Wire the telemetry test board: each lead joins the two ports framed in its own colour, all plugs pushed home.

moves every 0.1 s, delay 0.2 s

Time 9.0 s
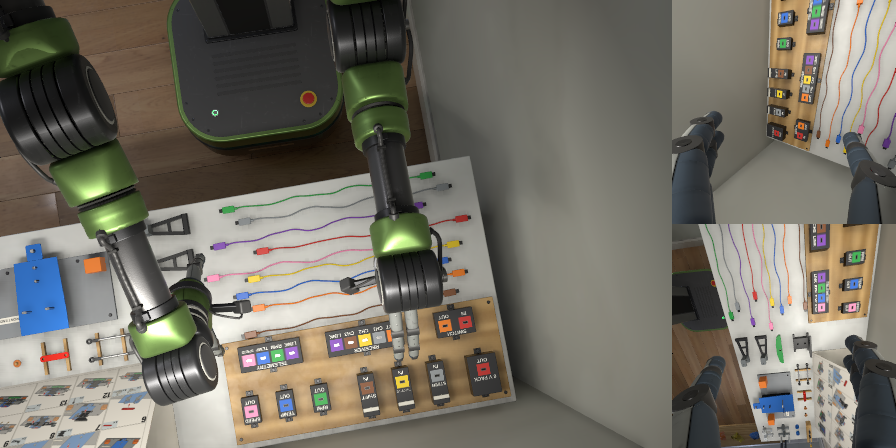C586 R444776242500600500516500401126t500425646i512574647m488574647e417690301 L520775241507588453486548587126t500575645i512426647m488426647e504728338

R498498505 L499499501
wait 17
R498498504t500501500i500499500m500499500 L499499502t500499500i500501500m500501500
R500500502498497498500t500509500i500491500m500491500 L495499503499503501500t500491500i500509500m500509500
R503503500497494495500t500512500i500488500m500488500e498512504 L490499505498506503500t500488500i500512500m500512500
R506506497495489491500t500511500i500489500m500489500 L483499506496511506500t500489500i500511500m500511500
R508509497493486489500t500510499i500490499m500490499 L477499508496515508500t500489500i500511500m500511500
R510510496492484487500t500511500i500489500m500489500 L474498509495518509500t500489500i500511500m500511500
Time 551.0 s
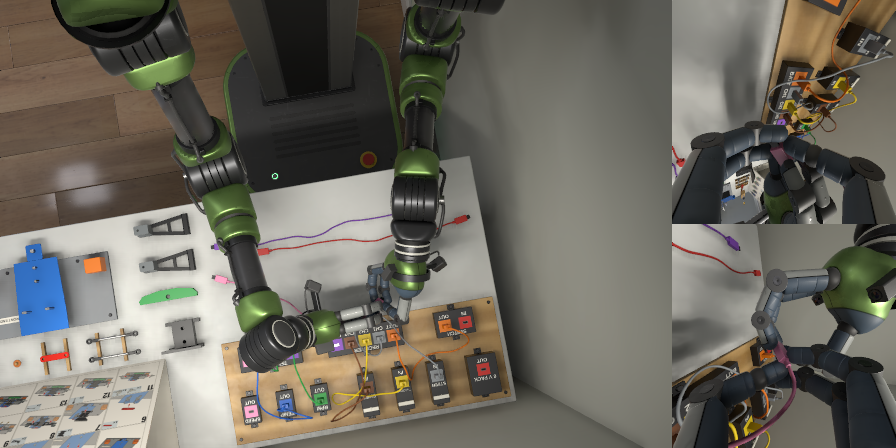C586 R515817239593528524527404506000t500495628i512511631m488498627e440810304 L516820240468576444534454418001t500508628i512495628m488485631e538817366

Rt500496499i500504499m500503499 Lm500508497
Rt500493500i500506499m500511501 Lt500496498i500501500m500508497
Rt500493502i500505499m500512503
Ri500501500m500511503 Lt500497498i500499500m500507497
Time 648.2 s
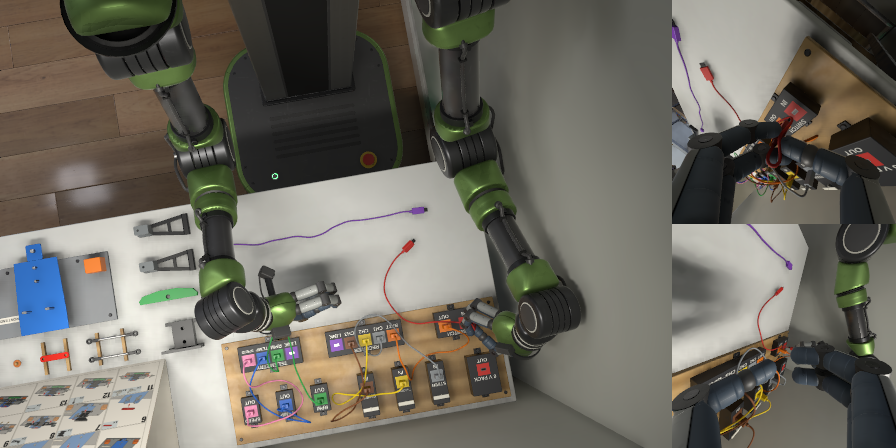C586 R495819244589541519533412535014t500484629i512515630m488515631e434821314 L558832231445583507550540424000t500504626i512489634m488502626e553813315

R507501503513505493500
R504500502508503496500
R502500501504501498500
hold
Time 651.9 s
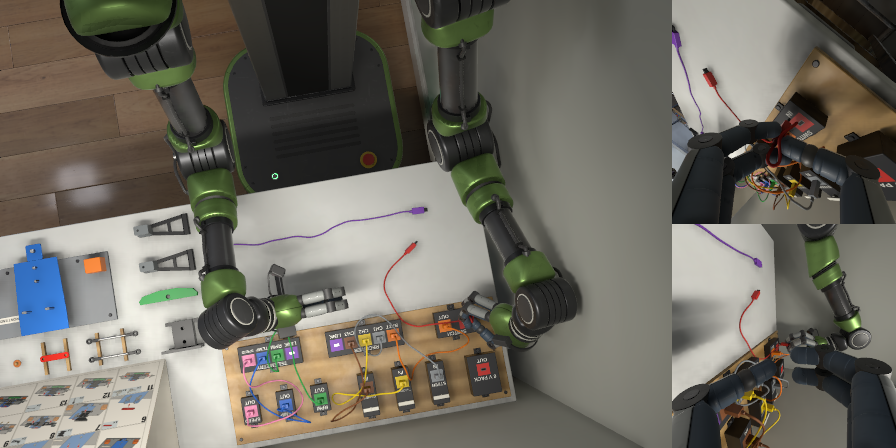C586 R499819244594527519525404513014t500484629i512515630m488515631e434821313 L558833234445583507551540424000t500504626i512489634m488502626e552814318

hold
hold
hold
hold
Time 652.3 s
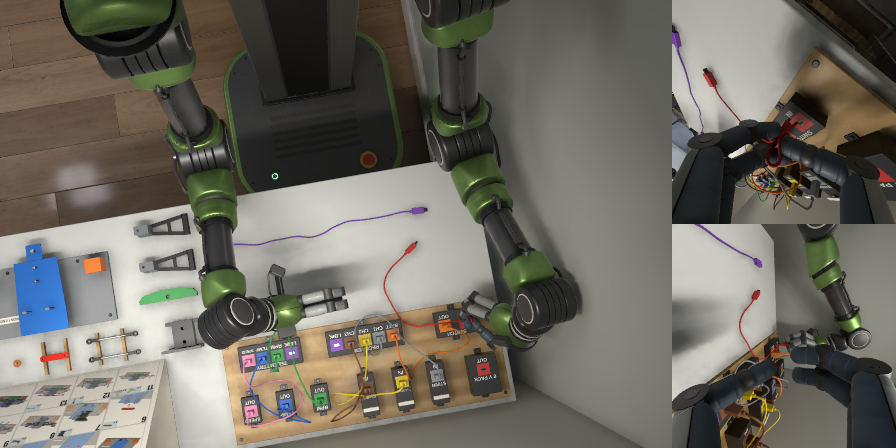C586 R499819244594527519525404513014t500484629i512515630m488515631e434821313 L558833234445583507551540424000t500504626i512489634m488502626e552814318

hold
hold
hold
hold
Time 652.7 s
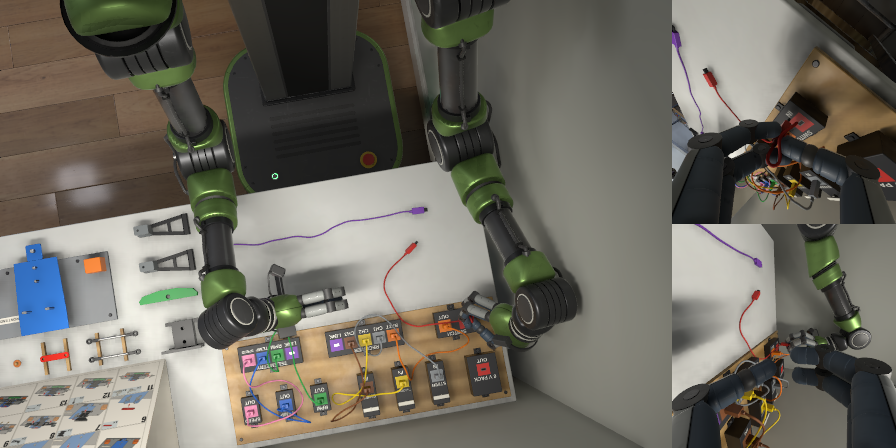C586 R499819244594527519525404513014t500484629i512515630m488515631e434821313 L558833234445583507551540424000t500504626i512489634m488502626e552814318

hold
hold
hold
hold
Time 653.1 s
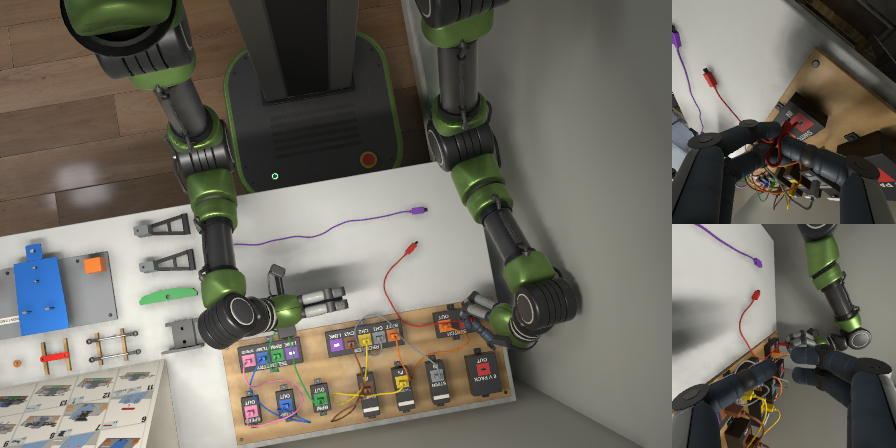C586 R499819244594527519525404513014t500484629i512515630m488515631e434821313 L558833234445583507551540424000t500504626i512489634m488502626e552814318

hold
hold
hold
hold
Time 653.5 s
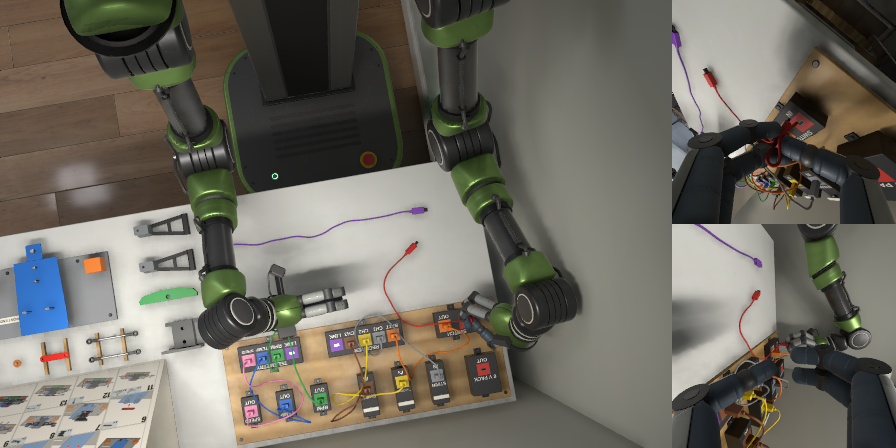C586 R499819244594527519525404513014t500484629i512515630m488515631e434821313 L558833234445583507551540424000t500504626i512489634m488502626e552814318

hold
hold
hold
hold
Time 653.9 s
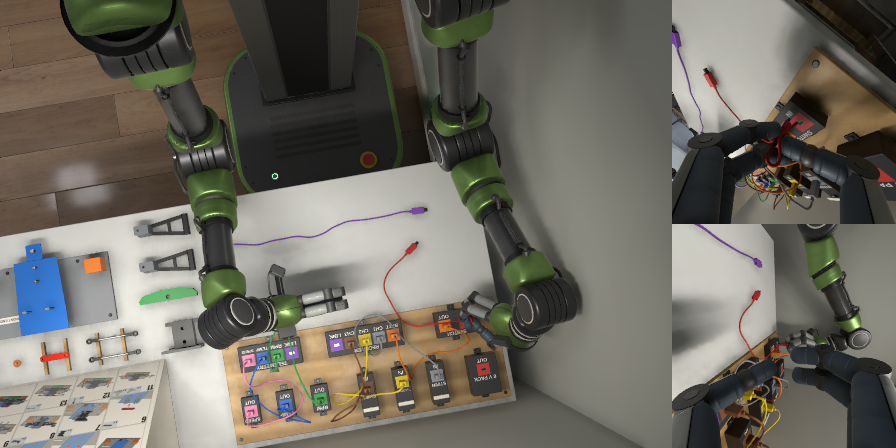C586 R499819244594527519525404513014t500484629i512515630m488515631e434821313 L558833234445583507551540424000t500504626i512489634m488502626e552814318

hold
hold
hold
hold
